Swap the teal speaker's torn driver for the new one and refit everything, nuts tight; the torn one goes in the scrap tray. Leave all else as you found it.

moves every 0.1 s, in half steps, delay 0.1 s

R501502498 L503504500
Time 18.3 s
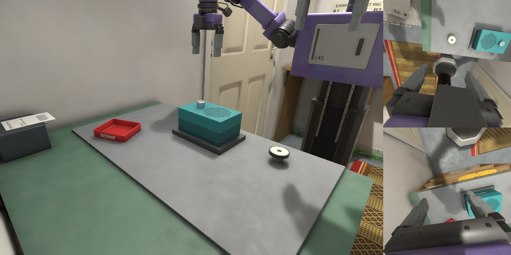C525 R514525460500600500569500428094e552463534 L571502378500600500431500573094e651453405

B505500500
B518500500
L501504496 B534500501
R495506491 B547500501
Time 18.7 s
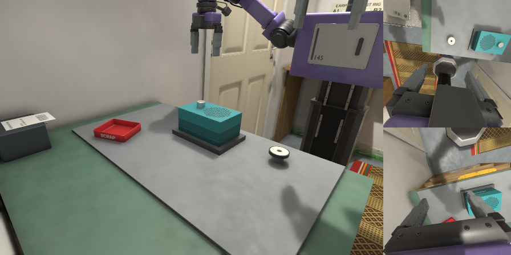C525 R512524459500600499569500428094e549463532 L568501376499600500431500573094e649453404

B553500501
B552500501
B544500501
B530500501
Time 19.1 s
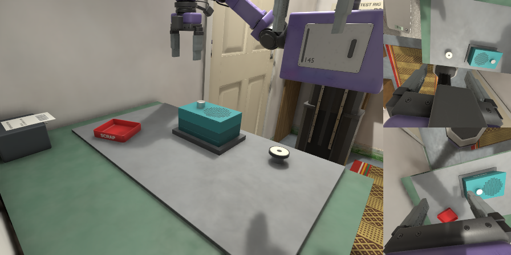C525 R495526441501600500569500428094e534463518 L551503359500600500431500572094e634453389

L512496507 B514500499
B506500490
B510500472
B519499453
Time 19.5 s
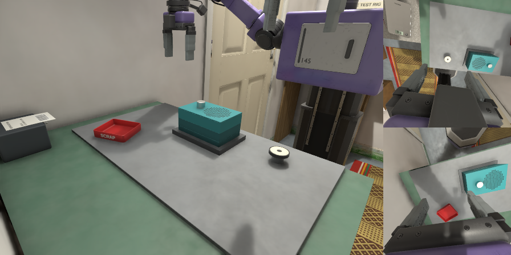C525 R491525440500600500568500427094e528463512 L546502357500600500432500574094e628453383

R491506498 L491508498 B524499442
B525499442
R497504500 B522499451
B515500465
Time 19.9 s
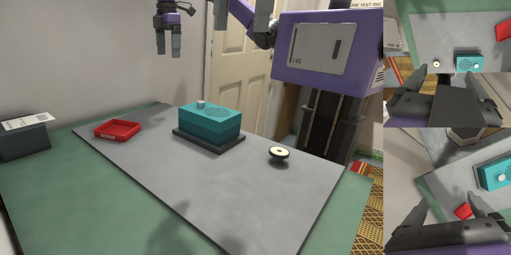C525 R479526457501600500555500417094e530463523 L520503366501600500445500583094e608453381

B507500484
R512496514 L515492517
hold
hold
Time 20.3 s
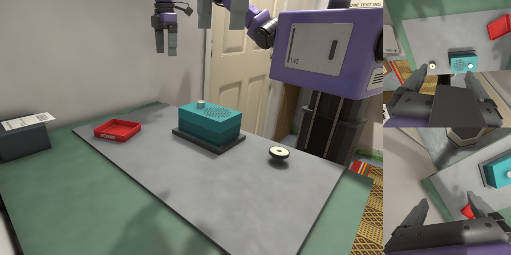C525 R478525464500600500551500414094e531464531 L515502371500600500449500586094e600453382

hold
hold
hold
hold
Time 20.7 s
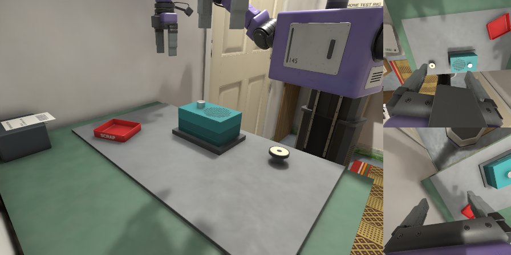C525 R478525464500600500552500414094e531464529 L515502372500600500449500586094e600453381

L507502495
hold
hold
hold
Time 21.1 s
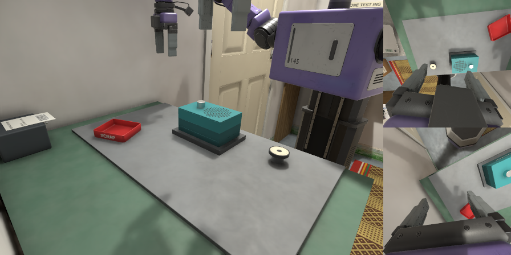C525 R478525462500600501552500414094e531464529 L515502369500600501449499586094e600453381

R514506496499484502460 L508514519495512506466
R522512472500468500460 L509532517493526515500
R529518454500458500468 L512546517491536521500
R530518450500456500500 L512548514493538522500
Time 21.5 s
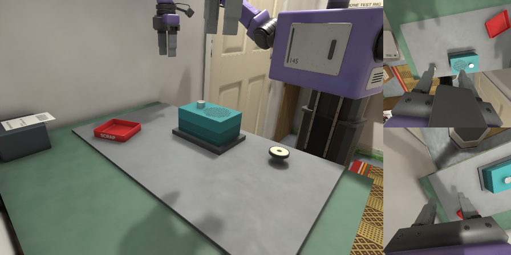C525 R480526461500600500561500421053e531464529 L515505373495600497457500590060e603450383

R530518450500456500500 L510548516493538522500
R529518451500456500500 L509546517494536521500
R528518456499456502500e481514479 L507546523495536522500
R530516460499456502500e479516478 L508544529497536523500
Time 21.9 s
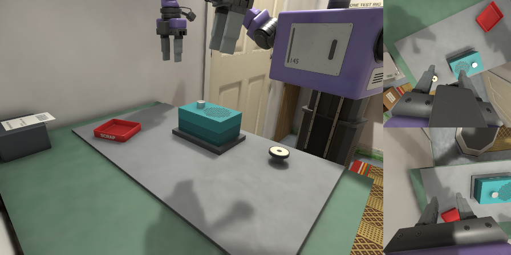C525 R485530450500600500583500444044e528465524 L517515376479598496482500598060e613444382

R530516465499456502500 L509542533497538523500
R530518463500456500500 L511542534498538522500
R528518458500456500500 L510544529501536521500
R529518454500456500500 L508546525503536522500
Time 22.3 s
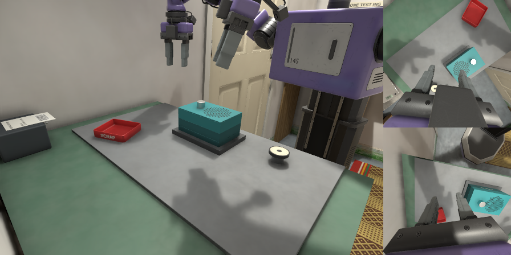C525 R490533444500600500595500469044e525467520 L518523383465594501506501600060e618443378

R529518454500456500500 L508546525505536522500
R531518455499456502500 L510544526505538522500
R528518458499456502500e480518464 L511542532505536522500
R530518460498456499500 L511542534507536521500
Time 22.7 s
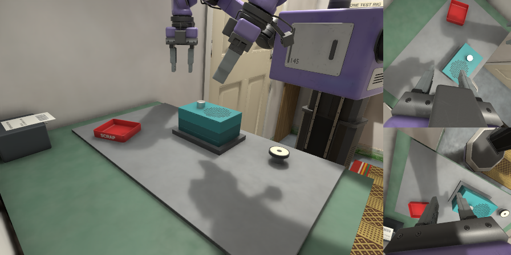C525 R494536436499600500600501494044e523468516 L519530386455589512526500596060e620444371

R528518458498456499500 L512544533509536520500
R527518457500456500500 L512544530509538520500
R528518456499456502500 L512544530511538522500
R529518457500456500500 L513542531512536520500
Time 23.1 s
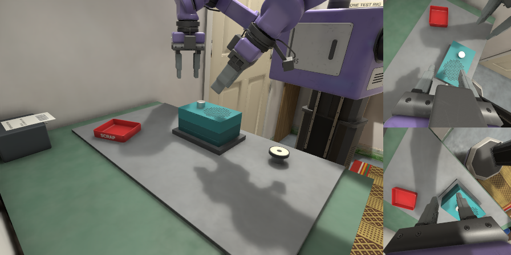C525 R500539427500600500597500525044e520470509 L520539393448580530551501586060e620452356

R528516458500456500500 L513540531512534517500
R528518458500456500500e487522456 L513536528512530514500
R528518458499456502500e485526458 L511528519510522510500
R528518458499458502500 L508518512507514508500
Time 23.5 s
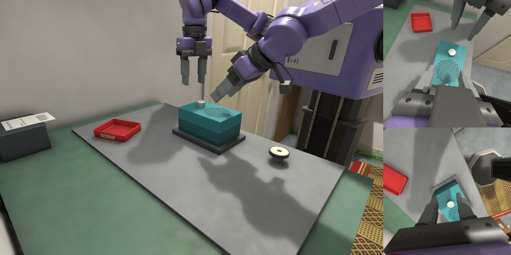C525 R504542420500600500588500548044e519472504 L522545398448573544565500576060e619462346

R526516462500460500500 L505508507503508505500
R525514466500464500500 L505504507
R520512475498472499500
R512508484497482500500
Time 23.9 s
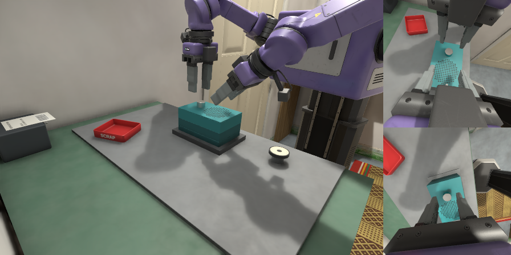C525 R508545413500600500573500568044e518475497 L523546399448571548569501573060e620468341

R508504493
R504502498500496500500
hold
hold
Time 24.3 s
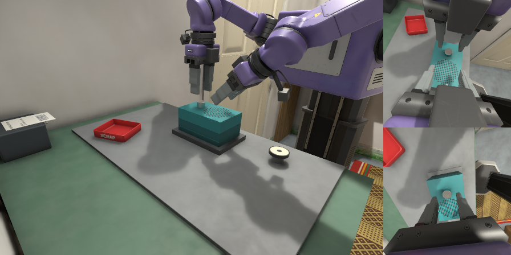C525 R509546412500600499569500573044e517476496 L523546399448571548569501573060e620468341

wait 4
R504500501
R506502502 L504502501
hold
R504502501
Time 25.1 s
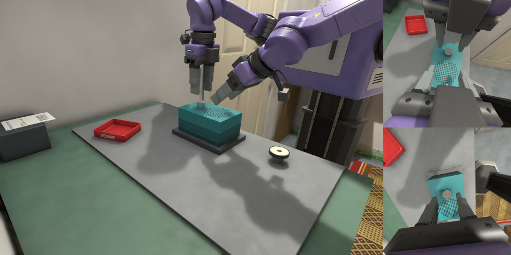C525 R509546412500600499569500573044e517476496 L523546399448571548569501573060e620468341

hold
hold
R501522498 L491520511
R501542498502500501500 L480540522501502498500
R501554498 L472550529
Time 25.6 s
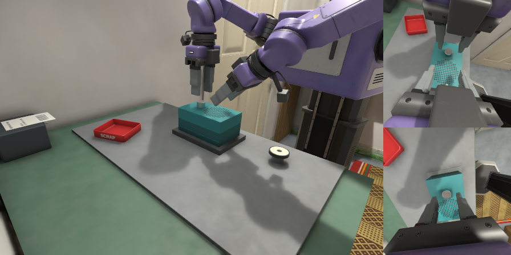C525 R510549412500600500569500572044e517477495 L521549401449571548569500572060e616469342

R500548500e490530487 L472544526
R502536501 L482532519
R504522501 L492520514
R504510501
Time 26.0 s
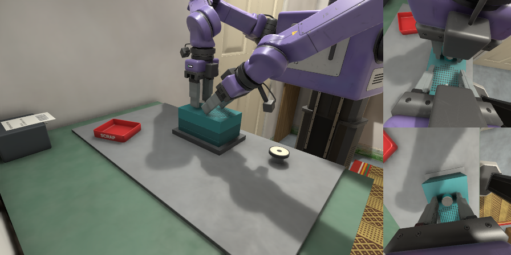C525 R509556411500600500569500572044e516480494 L517555404449571549569500572060e610472344

L498514506
hold
R499504502500500500460
R499504502500500500460
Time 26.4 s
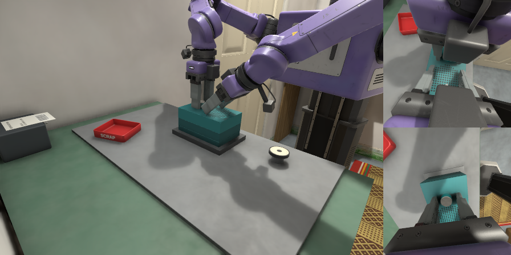C525 R510556411500600500569500573044e516481494 L517555404449571549569500572060e610472344

R499504502500500500468
hold
R500502503
R500492503
R500480503
R500466503
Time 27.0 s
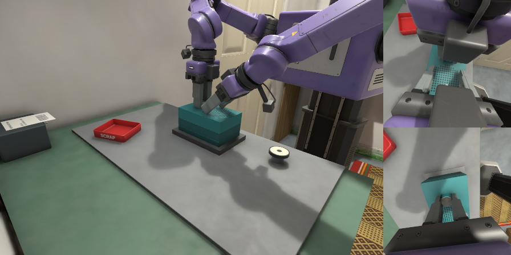C525 R510556411499600500569500573025e516481494 L517555404449571549569500572060e609472344

R500454503
R499464502
R494470501500502500500 L499512504
R482474501500510500500 L501502506
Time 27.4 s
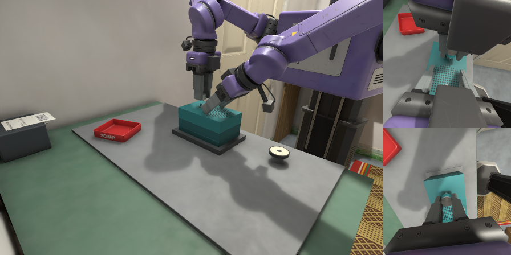C525 R510549412499600500569500572025e517477495 L517555404449571549569500572060e609472344

R465480503500520500500 L501492506498502499500
R442492505498532499500e495510491 L502484501493510492500
R429504505500540500500e492520488 L506482492486520486500
R424518506500544500500e491524483 L511486483479528481500
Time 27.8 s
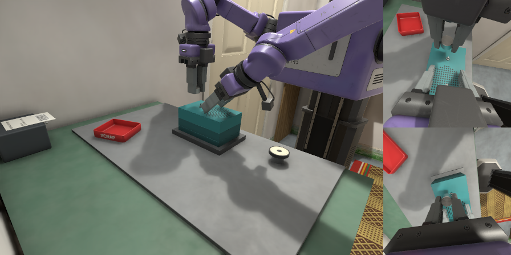C525 R504545412500600500576500565025e518476495 L517553405451572549571500571060e609471345

R425528504500544500500 L513494477477530481503
R428538504499544502500 L511496473475530483500
R431544503500544503500 L510500472475530483500
R437552506500544503500 L510502472474532484500
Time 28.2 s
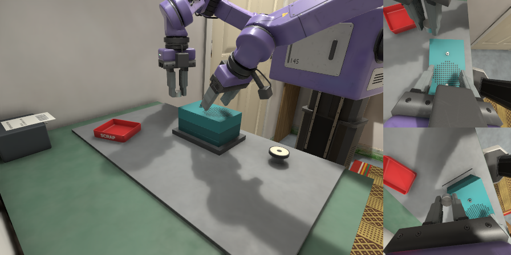C525 R490550412501600500591499541025e516479492 L518552401468583545582500557063e608471346

R444560506499544502500 L510504472473532486500
R455570505499544502500 L510504472472530488500
R463574504499542502500e491548470 L508504471470530489500
R476576504500540500500e492550471 L508504471470530489500
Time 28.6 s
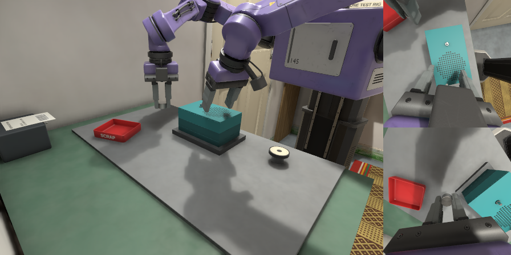C525 R478562413500600500599500511025e515486487 L520552395486593533593500538063e602470352

R485574503500538500500e494548475 L508504468469530491500
R493566502499530502500 L508504468471530492500
R500554500499522502500 L507504469471530495500
R503538500 L505504471473528496500
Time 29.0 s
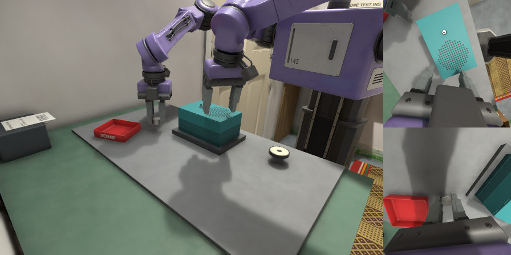C525 R474573413500600500600500490025e514491484 L520552390496598519598500522063e599469356

R504526501 L506504474474526497500e481506518
R502514501 L503504480480518499500
L504504485486512499500
L503502493493506499500
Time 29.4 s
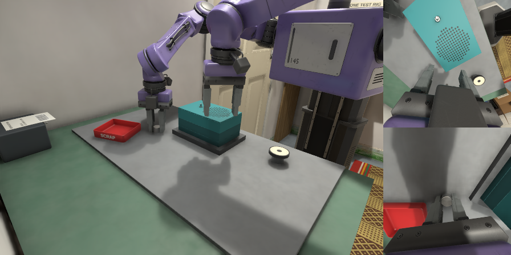C525 R474579413500600500599500485025e514493483 L521553385500600504600500505063e597468359

L502502497497504500500
hold
hold
hold
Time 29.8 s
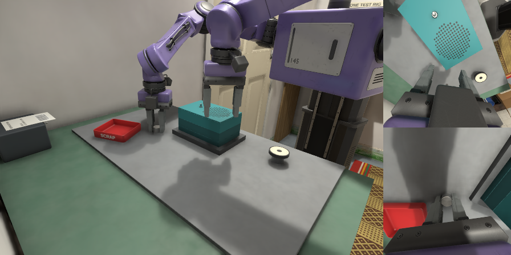C525 R474579413500600500599500485025e514494483 L521553384500600501600500502063e597468359

hold
hold
R503502502500500500519
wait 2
R503500500
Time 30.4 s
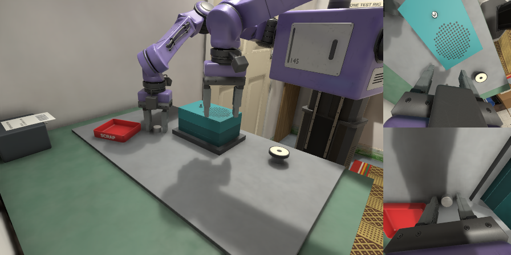C525 R474579413500600500599500485044e514494483 L521553384500600501600500502063e597468359

R503488500
R503468500
R506438502500498500500
R509410505500494500500
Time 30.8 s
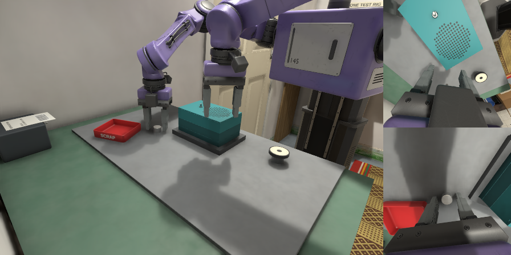C525 R474576413500600500599500485044e514493483 L521553384500600501600500502063e597468359

R521392509500492500500e509454520 L504500501
R536388513502490501500e510450529
R557398522502490501518
R576416530500490500500
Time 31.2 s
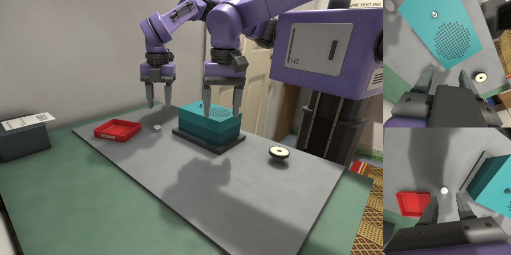C525 R478557415499600500600501490044e515483488 L521553384500600501600500502063e597468359

R595442538501490498500
R607470542501490498500e515464558
R609494543501490498500e510478552
R600514539501490498500e506490543
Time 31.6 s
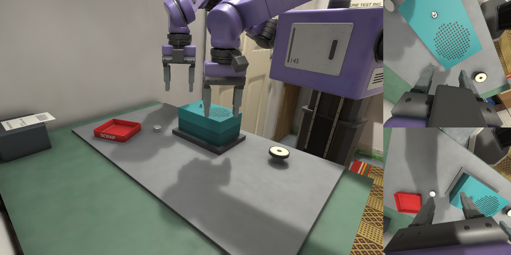C525 R495547421499600499600501497062e519473500 L521553384500600501600500502063e597468359

R582524532501492498500e502498527
R561530523501494498500
R540526514
R522520507
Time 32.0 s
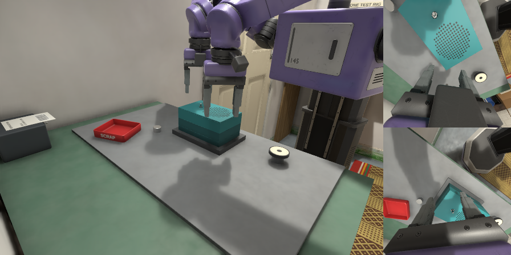C525 R508551427499600500600501502062e520471507 L521553384500600501600500502063e597468359

R512514504500498500500
hold
hold
hold
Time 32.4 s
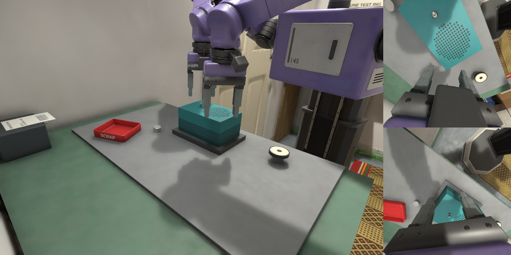C525 R510553427499600500600501503062e520471508 L521553384500600501600500502063e597468359

hold
R503502500
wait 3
R503522502501500498500 L502522501
R503542502 L500542500497500500500
R502556501501502498500 L500556500
R502550501 L500550500
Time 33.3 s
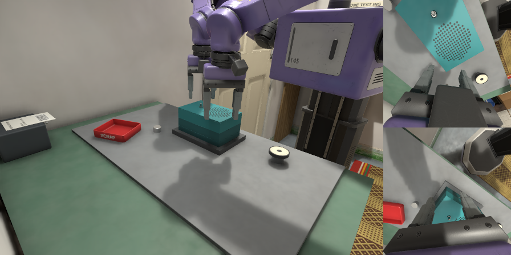C525 R510556428500600500600500503062e519472507 L521556384500600500600500502063e596469360

R502538501 L503538500
R504524501 L504524501
R504512501
L504506501
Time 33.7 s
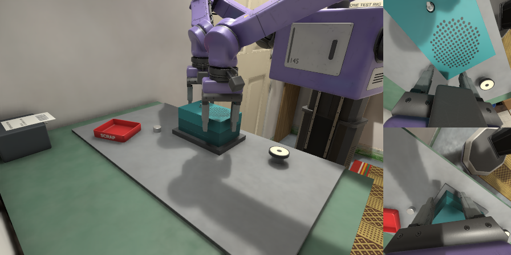C525 R510564428501600501600499502062e518475505 L520563384500600499600500502063e594472360

hold
L503502500
R503502500500500500468 L503502500500500500467
hold
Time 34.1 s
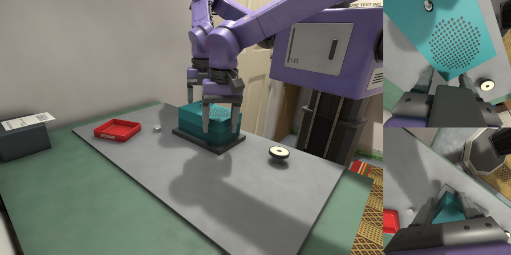C525 R510564428500600500600500502062e518475505 L520564384500600499600500502063e593472360

hold
hold
R504500495
hold
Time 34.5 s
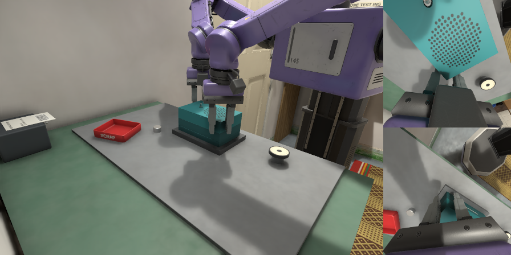C525 R510564428500600501600500502033e518475505 L521564383500600499600500502033e594472360

R502500494
R498500493e495514491 L506500512
R493500489 L512500514
hold
R493500489
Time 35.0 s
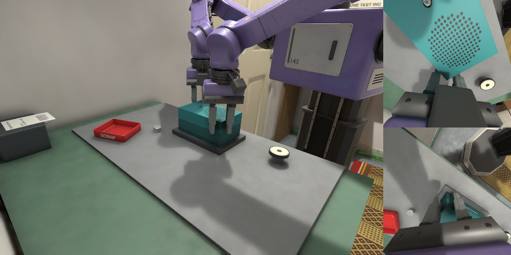C525 R510564428501600501600499502033e517476505 L521564383500600498600500503033e594472360

R492496491 L510496516
R493492489 L512492514
R493488489 L512488514
R493484489 L512484514
R496482489 L509482515
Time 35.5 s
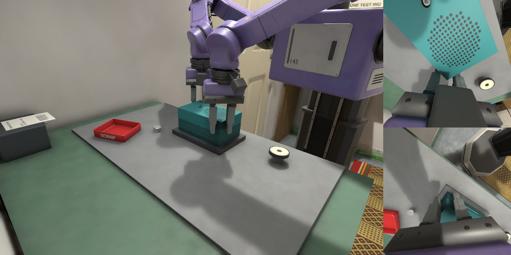C525 R509563428501600501600499503032e518475505 L521563383500600498600500503032e595471360

R497486488 L507490513
R497486490 L506492515
R497484490 L506490515
R496482489 L506488515
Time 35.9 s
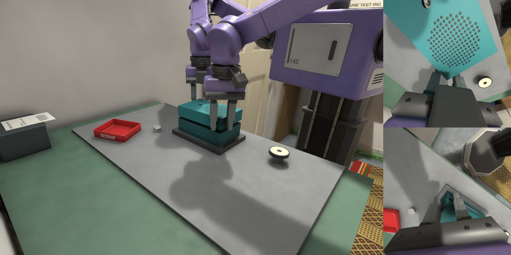C525 R509562428501600502600499503032e518475506 L521561383500600498600500503032e595470360

R496482489 L507488513
hold
R497490490
R505494491 L498498509
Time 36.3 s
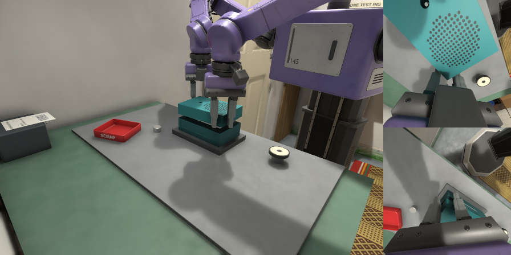C525 R509560428501600501600499503032e518474506 L522560383501600498600500503032e596470360

R511496493 L492498507
R511496493
L495500509
hold
